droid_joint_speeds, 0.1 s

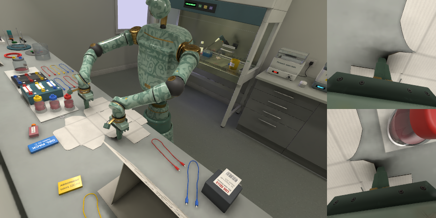R joints 73 29 -91 76 98 -88 76, 520 -175 17, 0 -1 -100, 1 -100 1, 0. L joints 84 28 -109 76 105 -75 73, 519 185 16, -1 1 -100, 1 -100 -1, 0. Torso joints 351. Base. Camera 934 786 705, -66 -51 -55, -68 72 13

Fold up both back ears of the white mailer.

[0.00, 0.11, 0.13, 0.12, 0.12, 0.10, -0.11, 1.00, 0.01, 0.16, 0.13, 0.16, 0.09, 0.10, -0.13, 1.00, 0.000, 0.000, 0.000, 0.00]
